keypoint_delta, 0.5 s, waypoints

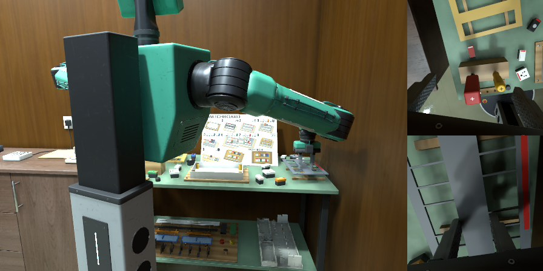R 473 405 1241, 0 100 -1, 100 0 -6, 40. L -312 114 1458, 0 100 0, 89 0 -46, 110. Base. Camera 459, 0 20 98, 100 2 0

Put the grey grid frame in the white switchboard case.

R380477473526499479473500521 L499500499501500501501500501 B500500500
